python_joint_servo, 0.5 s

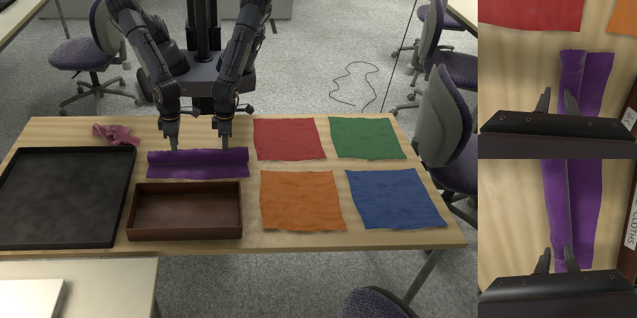R joints -9 54 6 82 -31 53 -56, 541 -89 72, 0 0 -100, 100 -1 0, 26. L joints -16 53 -5 87 -21 46 -62, 521 90 57, 0 0 -100, 100 0 0, 26. Torso joints 472. Base. Camera 1567 88 927, -74 4 -67, 4 100 1
right.servo_j([-0.155, 0.949, 0.112, 1.425, -0.548, 0.929, -0.973])
right.gripper.move(0.026)
left.servo_j([-0.283, 0.933, -0.094, 1.522, -0.371, 0.796, -1.074])
left.gripper.move(0.026)
torso.move(0.472)
base.move(0.000, 0.000, 0.000)

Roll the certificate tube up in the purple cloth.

right.servo_j([-0.156, 0.957, 0.098, 1.483, -0.564, 0.869, -0.944])
left.servo_j([-0.278, 0.944, -0.092, 1.510, -0.368, 0.804, -1.079])
